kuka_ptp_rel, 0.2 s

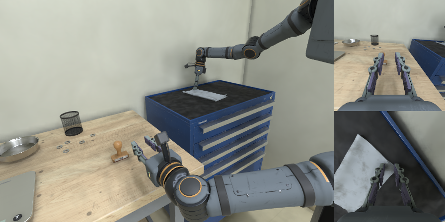R joints 39 44 40 38 -81 -34, 538 -602 86, 18 1 -98, 4 -100 -1, 24. L joints 12 20 64 119 -54 -100, 628 214 129, 71 -70 0, -70 -71 9, 30. Torso joints 869. Camera 447 629 416, 22 -90 -38, -97 -22 -5

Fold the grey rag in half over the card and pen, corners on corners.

R: PTP_REL {A1 1.73, A2 0.11, A3 -2.97, A4 0.16, A5 0.33, A6 -1.69}
R: GRIP(25.0)
